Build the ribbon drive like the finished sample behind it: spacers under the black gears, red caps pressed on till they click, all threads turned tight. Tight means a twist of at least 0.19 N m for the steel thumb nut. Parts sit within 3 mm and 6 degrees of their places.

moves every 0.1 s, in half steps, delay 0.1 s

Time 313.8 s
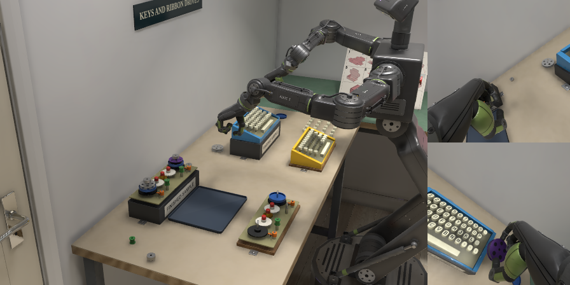C525 R561672746500600501409499542025t516519608i517574607m507545563r490542556l478542551e628611800 L512672641500600500592500461008t517470607i518436608m506457574r490460566l479461560e597628587

R563520412499478498500
R563522412498478501500e474506463
R563522412498478501500
R562522411500478500500
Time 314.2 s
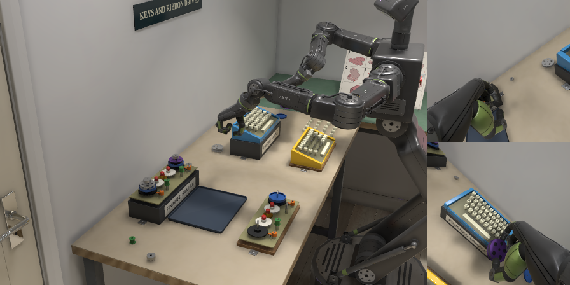C525 R575676727500600500403500526025t516519608i517574607m507545563r490542556l478542551e623613794 L511673641500600500592500461008t517470607i518436608m506457574r490460566l479461560e597628588

R561524413499480498500
R561526413499480498500t502513495i501490498r499501500e468514440
R559526418500480500500e470516435
R557528424500480500500e473532442
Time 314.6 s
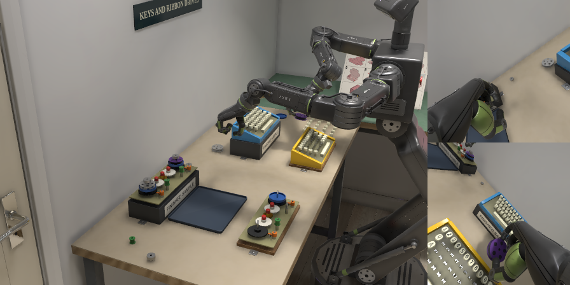C525 R588682708500600500401500511025t516519607i517574607m507545563r490542556l478542551e616615782 L511673641500600500592500461008t517470607i518436608m506457574r490460566l479461560e597628588

R545526437498484501500e480564452
R536524452498488501500e487576464 Le498498501
R524520470500492500500e493562475
R513516486500496500500e497536484
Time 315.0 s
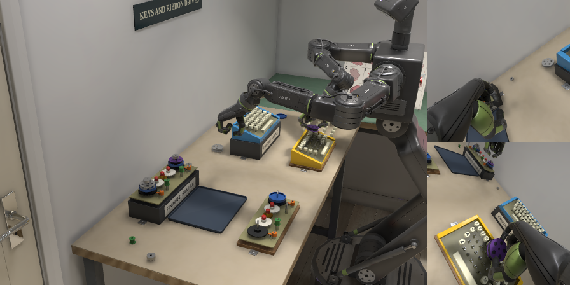C525 R597688695500600500400500500025t517519607i517574608m507545563r490543556l478542551e612627772 L511673641500600500592500461008t517470607i518436608m506457574r490460566l479461560e597628588

R506508493e499518492
R504502498
hold
hold
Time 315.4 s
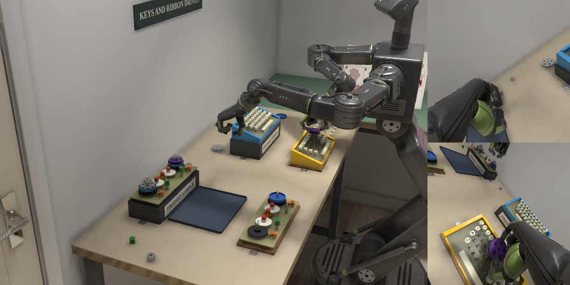C525 R597690694500600500400500499025t517519607i517574608m507545563r490543556l478542551e611632770 L511673641500600500592500461008t517470607i518436608m506457574r490460566l479461560e597628588

Rt499512495i501488496
B500503500
B500509500
B501515500
B501521499
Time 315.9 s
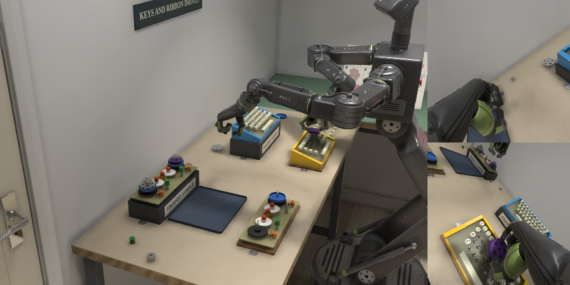C525 R597690692500600500400500499025t516520607i516574608m507545563r490543556l478542551e611632768 L511672639499600500592500461008t517470607i518436608m506457574r490460566l479461560e597628586

B501527499
B501533499
B501538500
B502542499
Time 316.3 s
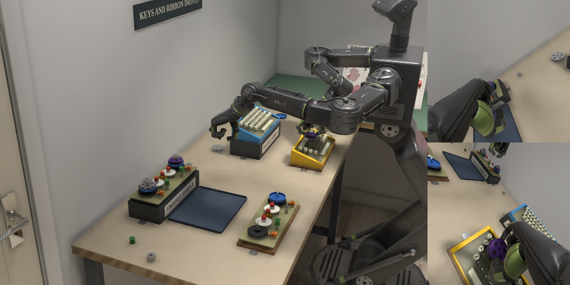C525 R591690681500600500400500499025t516520607i516574608m507545563r490543556l478542551e606632758 L505673628500600500592500461008t517470607i518436608m506457574r490460566l479461560e592628576

B502546499
B502550499
B502553499
B502555499
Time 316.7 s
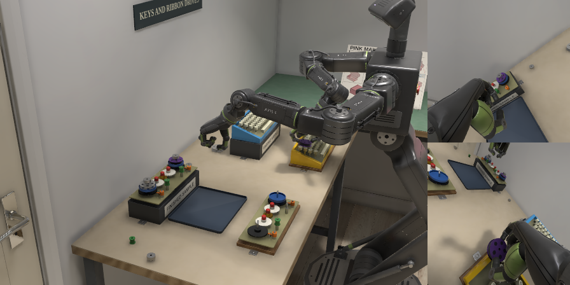C525 R582690662500600500400500499025t516520607i516574608m507545563r490543556l478542551e598632741 L496673609500600500592500461008t517470607i518436608m506457574r490460566l479461560e583628558

B502556499
B502557499
B502558499
B502557499
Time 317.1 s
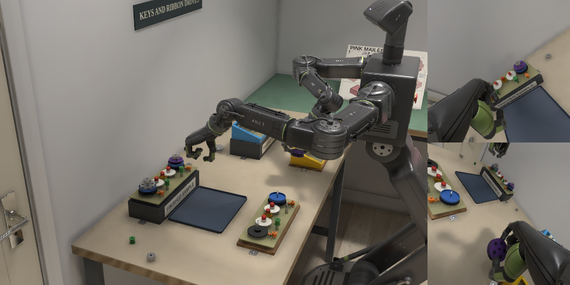C525 R571690640500600500400500500025t516520607i516574608m507545563r490543556l478542551e588632719 L485673587500600500592500460008t517470607i518436608m506457574r490460566l479461560e572628537

B502556499
B502555499
B502552499
B502548499
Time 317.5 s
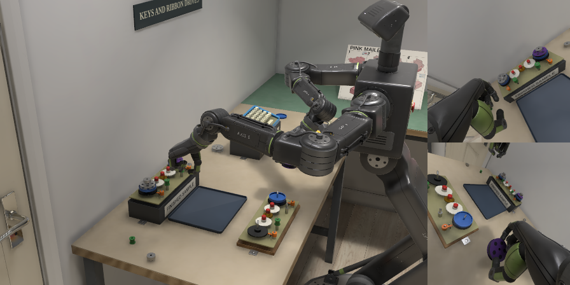C525 R561690618500600500400500500025t516520607i516574608m507545563r490543556l478542551e577632697 L474673566500600500592500460008t517470607i518436608m506457574r490460566l479461560e561628515

B502546499
B502542499
B502536499
B501531499
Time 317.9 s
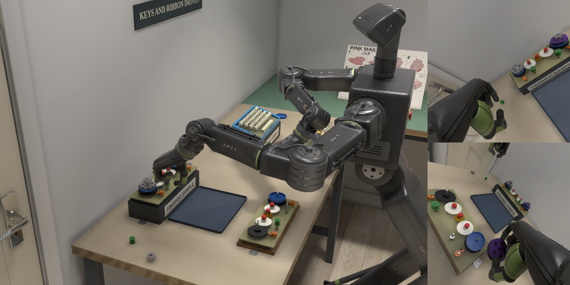C525 R552690601500600500400500500025t516520607i516574608m507545563r490543556l478542551e569632679 L466673549500600500592500460008t517470607i518436608m506457574r490460566l479461560e552628497

B501526499
B501520500
B500513500
B500507500
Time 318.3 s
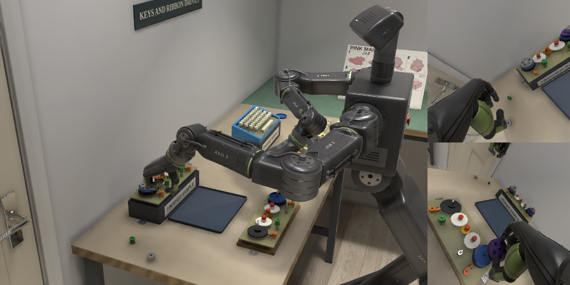C525 R548690592500600500400500500025t516520607i516574608m507545563r490543556l478542551e564632669 L461673540500600500592500460008t517470607i518436608m506457574r490460566l479461560e546628487

hold
Rt498512495i502488496
hold
hold
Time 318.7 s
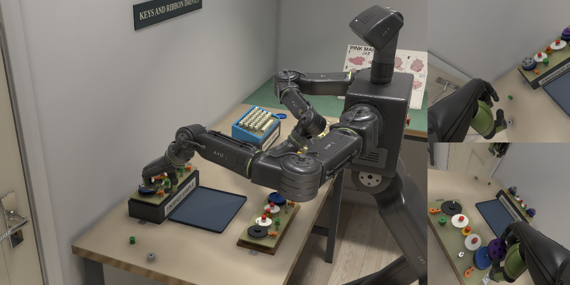C525 R547690592500600500400500500025t515520607i516575608m507545563r490543556l478542551e563632667 L461672540500600500592501460008t517470607i518436608m506457574r490460566l479461560e546628485

hold
hold
hold
hold
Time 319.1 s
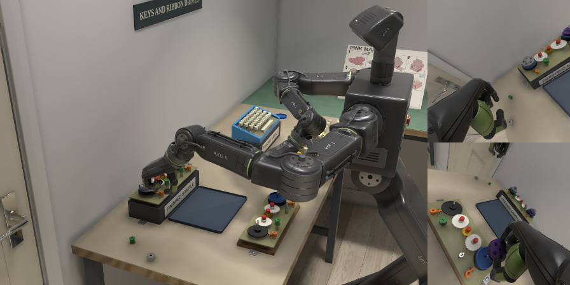C525 R547690591500600500400500500025t514520607i516575608m507545563r490543556l478542551e563632667 L461673539500600500592500460008t517470607i518436608m506457574r490460566l479461560e546628485

R510506504e501514502
R516514506500498500500e503526503
R515520504e504532505
R510518502t502512495e504530500
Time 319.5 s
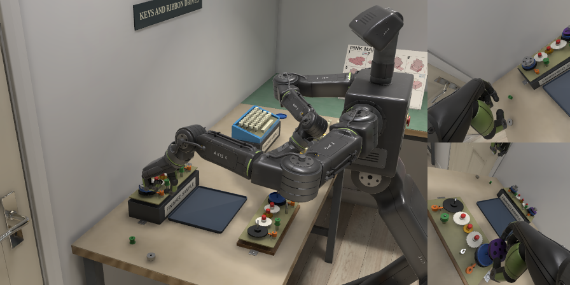C525 R549692592500600500400500500025t514520607i516575608m507545563r490543556l478542551e563635668 L461673539500600500592500460008t517470607i518436608m506457574r490460566l479461560e546628485

R505512502e504528500
R502506504e505526502
R501502502
hold
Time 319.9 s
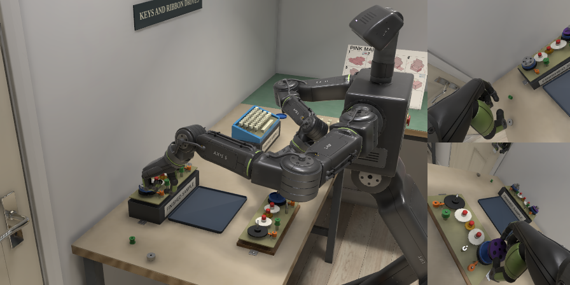C525 R550695592500600500400500499025t515520607i516575608m507545563r490543556l478542551e564641668 L461673539500600500592500460008t517470607i518436608m506457574r490460566l479461560e546628485

hold
R504498500
hold
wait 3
R500502500499500487500e505520502
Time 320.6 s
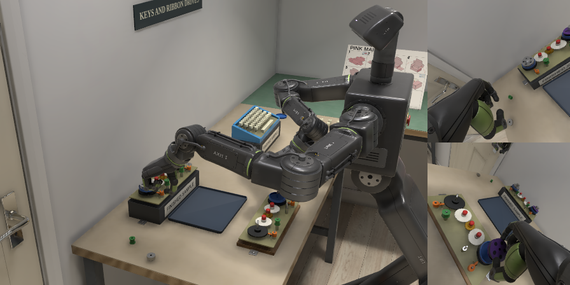C525 R550695592500600500400500499025t515520607i516575608m507545563r490543556l478542551e564641668 L461673539500600500592500460008t517470607i518436608m506457574r490460566l479461560e546628485

R499506498499500477500e510538502
R499508498499500483500e509536501 L503498501
R502506499499498494500e507528497
R503506501e507526497
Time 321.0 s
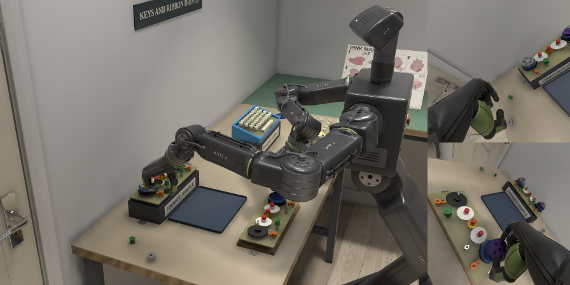C525 R550696592512599500401512499025t515520607i516575608m507545563r490543556l478542551e566647669 L461673539500600500592500460008t517470607i518436608m506457574r490460566l479461560e546628485

R503504501e506520498
R503504501
R503504501
R503504501
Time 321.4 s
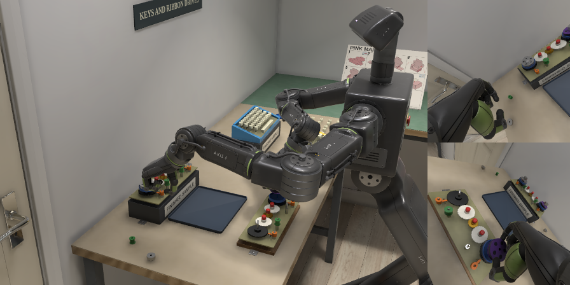C525 R550698591512599500401512499025t515520607i516575608m507545563r490543556l478542551e567651669 L461673539500600500592500460008t517470607i518436608m506457574r490460566l479461560e546628485

R503504501
hold
hold
hold
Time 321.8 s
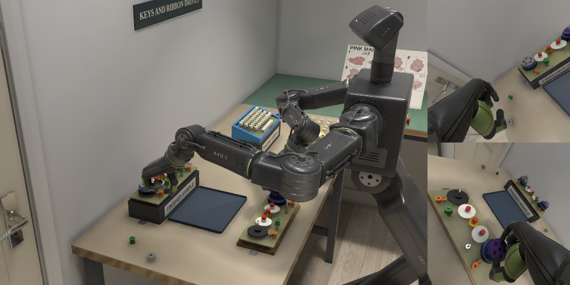C525 R550699591512599500401512499025t515520607i516575608m507545563r490543556l478542551e567652669 L461673539500600500592500460008t517470607i518436608m506457574r490460566l479461560e546628485

R503502501e504514494
R502506499e507520495
R502508499e507522495
R503508501e508522492
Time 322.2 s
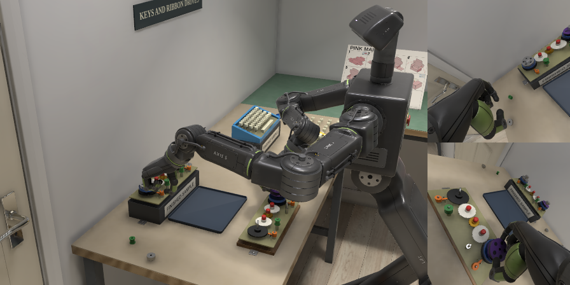C525 R550700591512599500401512499025t515520607i516575608m507545563r490543556l478542551e568654669 L461673539500600500592500460008t517470607i518436608m506457574r490460566l479461560e546628485

R503506501
hold
hold
hold
R501508502
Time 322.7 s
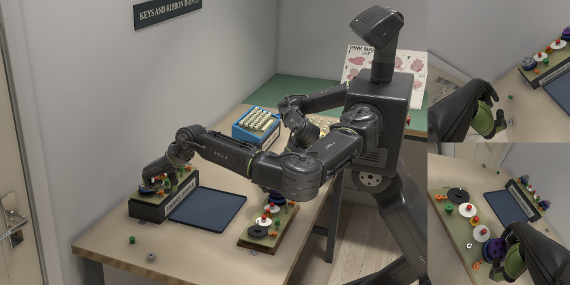C525 R550701591512599500401512498024t515520607i516574608m507545563r490543556l478542551e569657669 L461673539500600500592501460008t517470607i518436608m506457574r490460566l479461560e546628485

R503516501
R501520502
R501520502t502511497e509522496
hold
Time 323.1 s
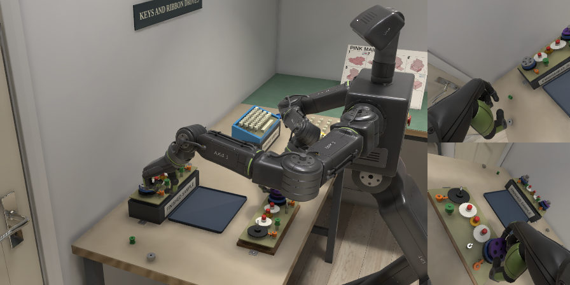C525 R550701591511599499401511498024t515520606i516575607m507545563r490543556l478542551e570657669 L461672539499600500592501460008t517470607i518436608m506457574r490460566l479461560e545628485

hold
R505508502500502511500t501509498i501491498
R507498501500502520500t500503500i500497500e507516495
R506496499500500515500t500499500i500501500e508522494
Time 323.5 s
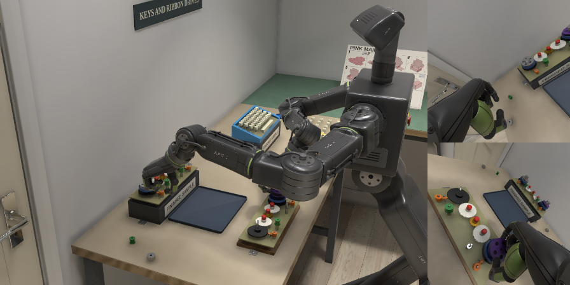C525 R550701591508600499400508499025t516520606i517574607m507545563r490543556l478542551e570659668 L461673539500600500591500460008t517470607i518436608m506457574r490460566l479461560e545628485

R504496500t500496501i500503499
R503494501t499495503i499504503e505510496
R503494503
Rt499497503
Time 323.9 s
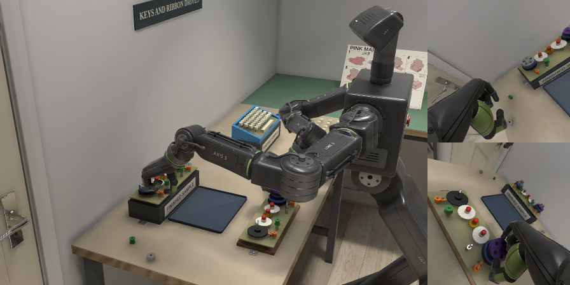C525 R550701591502600499400502499029t515517607i516578608m507545563r490543556l478542551e572663668 L461673539500600500592500460008t517470607i518436608m506457574r490460566l479461560e546628485

R503496501m500500502r500499501l500499501
Rt501499501i500501500m500499506r500498504l500500503
Rr500499503l500499504
Rt501499500m500500506r500499507
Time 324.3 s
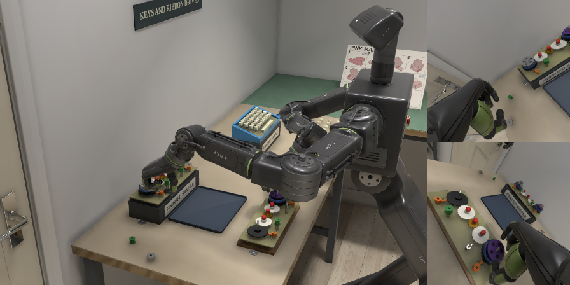C525 R550700591502600499400502499033t514514610i515580611m507544565r490542558l478541552e572663668 L461673539500600500592500460008t517470607i518436608m506457574r490460566l479461560e546628485

Ri500501501m500500506l501498505
Rl501498503
Rr500500502l501499503
Rr500500502
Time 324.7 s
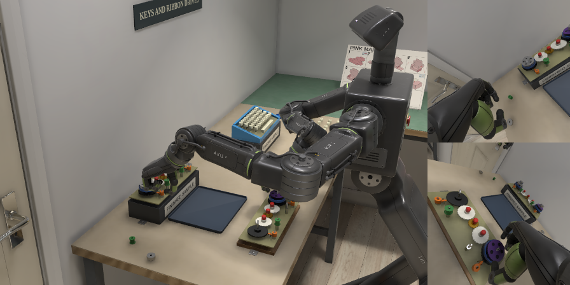C525 R550700591502600499400502499034t515513610i515581611m507544573r490540564l478539558e572663668 L461673539500600500592500460008t517470607i518436608m506457574r490460566l479461560e546628485

hold
Rm500500501l500500501
Rt500501500i500499500
Rt500504500i500496499m500500499r500500499l501500500
Rt500501500i500499500m499500500r501500500l501500500
R503490501t500503500i500497500m500500499r500500499
R503480501t500499499i500501499m500500501r500500501
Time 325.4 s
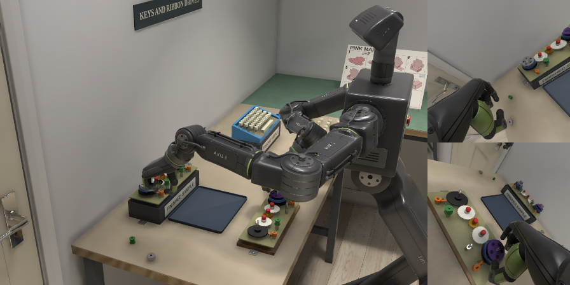C525 R550700591502600499400502499031t515515610i515579611m506544574r490540566l479539559e572663668 L461673539500600500592500460008t517470607i518436608m506457574r490460566l479461560e546628485

R503472501
R503472501t500498499
R503478501
R503484501
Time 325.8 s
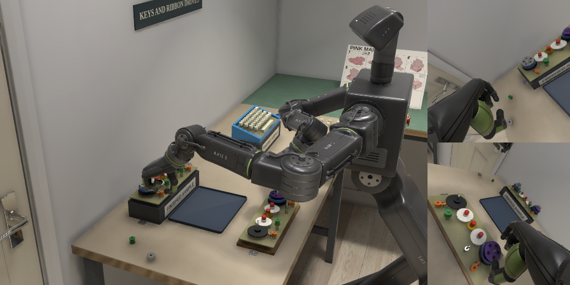C525 R550696591502600499400502499032t515515609i515580610m506544574r490540567l479539559e571661667 L461673539500600500592500460008t517470607i518436608m506457574r490460566l479461560e546628485

R503490501
hold
hold
hold
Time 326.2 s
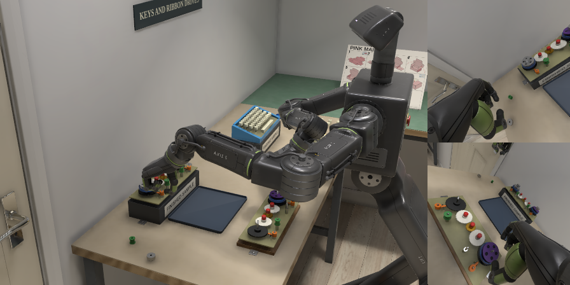C525 R550693591502600499400502499033t515514609i515580610m506544574r490540567l479539559e570660667 L461673539500600500592500460008t517470607i518436608m506457574r490460566l479461560e546628485

Rt500500501i500501501
Rt501496507i501507508m499501511
Rt502487513i504517514m498514534
Rt498479513i507522512m499537547
Rt499479507i506515506m501557538
Rt500488502i505505502m502543517
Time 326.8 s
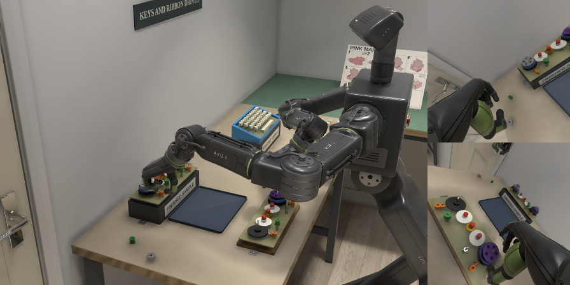C525 R550694591502600499400502499060t516502621i519598624m505556608r490540567l479539559e570660667 L461673539500600500592500460008t517470607i518436608m506457574r490460566l479461560e546628485

Rt501496500i502501500m501525502
Rt500498500i501502500m500512499
hold
hold
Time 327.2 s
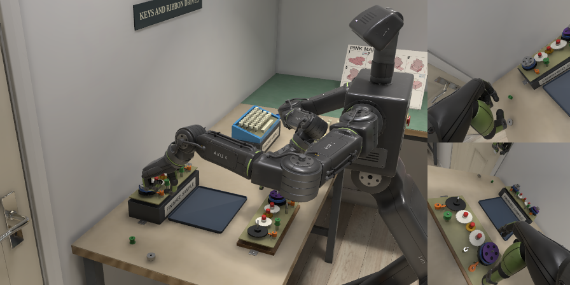C525 R550694591502600499400502499096t516489623i523604625m506602625r490540567l479539559e570660667 L461673539500600500592500460008t517470607i518436608m506457574r490460566l479461560e546628485

Rt500499500
hold
hold
R494490507500502500500t500512501i500489500m500488500e491476504
R484482518500504500500t500514501e487458514
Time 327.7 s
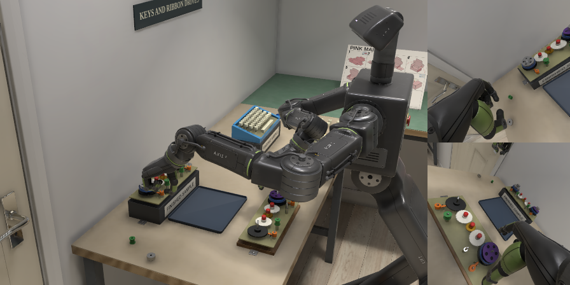C525 R550693591502600499400502499096t515488623i523604625m506606625r490540567l479539559e570660667 L461673539500600500592500460008t517470607i518436608m506457574r490460566l479461560e546628485

R467476536500508500500t500514501i501489500m500488500e492460527
R452474551500512500500i501490500m500488500
R441472566500514500500i500495500m500490500
R437472577501516502500t500502498i500496500m500495500
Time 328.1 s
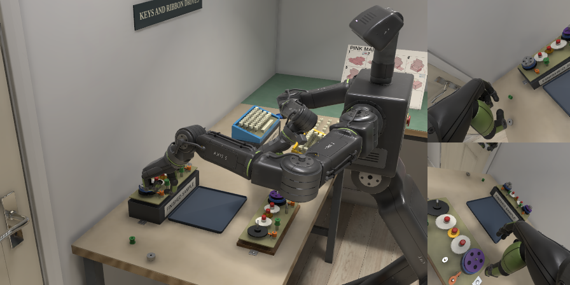C525 R541688600502600499400502506069t515504626i524588626m506589625r490540567l479539559e569653673 L461673539500600500592500460008t517470607i518436608m506457574r490460566l479461560e546628485

R439474582501516502500t500499500m500499500r500500499
R443474585501516502500t500507500i500494500m500495499r500500498l500500499e519478549
R448476587500516500500t500505500i500497500m500499500r500500499l500500501e521476550
R451478590500516500500t500503500i500499500e523478549
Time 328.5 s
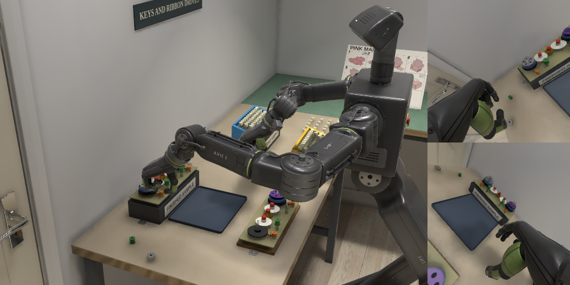C525 R527683617501600500402501518061t515507625i524583626m506583625r490540565l479539559e573649685 L461673539500600500592500460008t517470607i518436608m506457574r490460566l479461560e546628485

R456480595501516502500t500502500i500499500m500499500l500500501e527482547
R460480600501516502500i500501500m501500500r500500501e528482545
R464478600501516502500t500501500
R471480601500516500500m500501500
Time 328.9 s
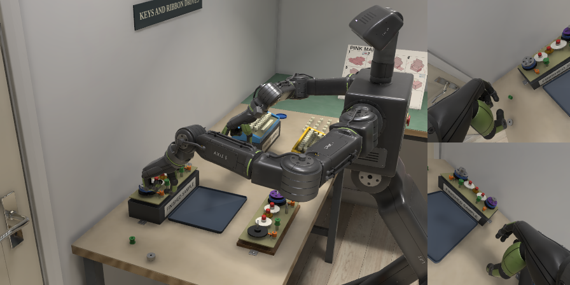C525 R517679638501600500405501530058t515510625i524583626m506583625r490540566l479539560e579644695 L461673539500600500592500460008t517470607i518436608m506457574r490460566l479461560e546628485

R476480602501514502500
R480482602501514502500
R486482604501514502500
R491482606500514500500
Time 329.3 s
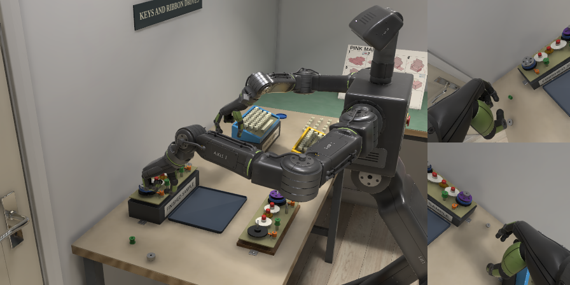C525 R511675660501600500408501540059t516510625i524584626m506584625r490540566l479539560e586642704 L461673539500600500592500460008t517470607i518436608m506457574r490460566l479461560e546628485

R495482606500514500500
R500484607500514500500
R504484607501514502500
R509484607501514502500
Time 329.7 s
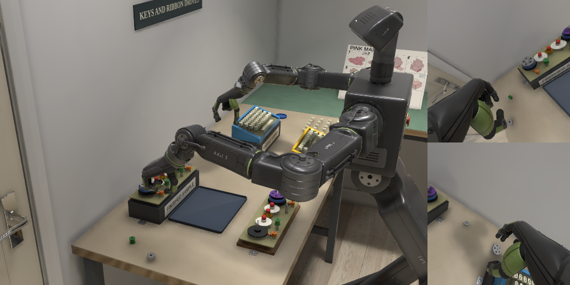C525 R510672683501600499413501549059t516510625i524584626m506584625r490540566l479539560e594640711 L461673539500600500592500460008t517470607i518436608m506457574r490460566l479461560e546628485

R514484605501514502500
R519486605500514500500
R522490604500514500500
R526494606500514500500
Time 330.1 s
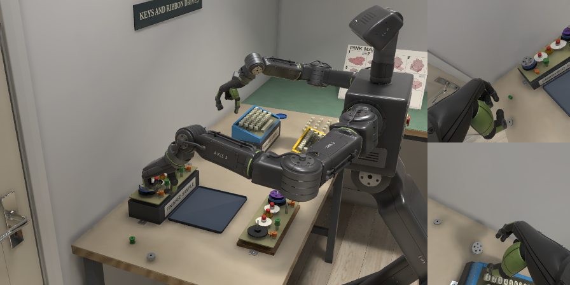C525 R512669706500600499419501558059t516510625i524584626m506584625r490540566l479539560e602639717 L461673539500600500592500460008t517470607i518436608m506457574r490460566l479461560e546628485

R531498602500514500500e538488518
R537500602501514502500
R541500600503514501500
R544504599502512499500
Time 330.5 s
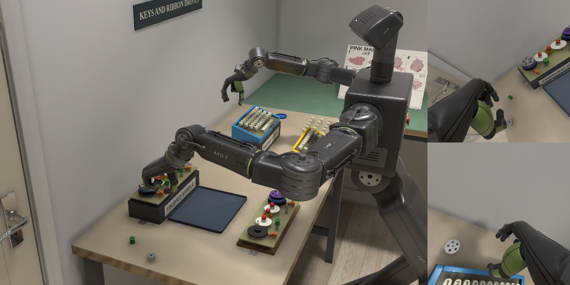C525 R519669729500600499425500567059t516510625i524584626m506584625r490540566l479539560e611637721 L461673539500600500592500460008t517470607i518436608m506457574r490460566l479461560e546628485

R547502595500512500500
R551502594501514502500
R554502592501514502500
R558506590500512500500
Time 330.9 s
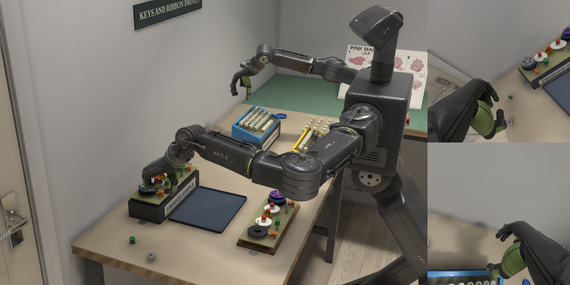C525 R529670750500600500432500574059t516510625i524584626m506584625r490540566l479539560e620637724 L461673539500600500592500460008t517470607i518436608m506457574r490460566l479461560e546628485

R560506585500512500500e534494507
R560510579502512499500e533494506
R557522572502510499500e532498504
R553534562501508502500
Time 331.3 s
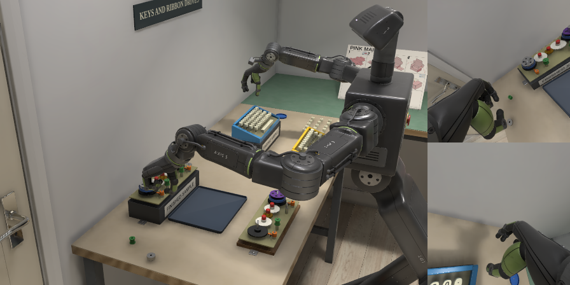C525 R541672768500600500439500579059t516510625i524584626m506584625r490540566l479539560e628636725 L461672540500600500592500460008t517470607i518436608m506457574r490460566l479461560e546628485

R556546561500510500500
R562550563500510500500
R565554561500510500500
R568554562501510502500
